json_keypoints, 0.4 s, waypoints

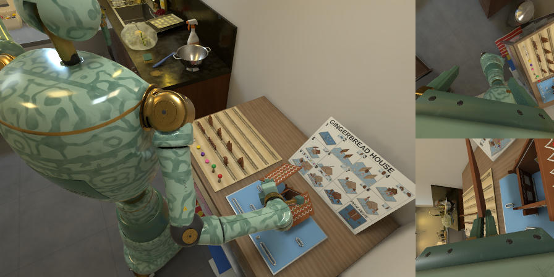R 137 -572 168, 83 12 -54, -41 -54 -74, 6. L 346 223 520, 0 0 -100, 0 -100 0, 110. Base. Camera -335 -433 942, 62 16 -77, 29 -96 3
{"right": {"points": [37.4, -586.4, 233.5, 142.4, -565.1, 178.0, 132.0, -578.9, 158.9]}, "left": {"points": [346.4, 223.5, 639.9, 346.5, 158.3, 520.0, 346.3, 288.3, 519.8]}, "base": [0.0, 0.0, 0.000]}

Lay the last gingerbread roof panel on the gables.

{"right": {"points": [-3.8, -607.3, 204.2, 103.2, -592.0, 150.3, 91.1, -604.1, 129.5]}, "left": {"points": [346.6, 223.3, 639.9, 346.7, 158.1, 519.9, 346.5, 288.1, 519.8]}, "base": [-0.1, -0.1, 0.000]}
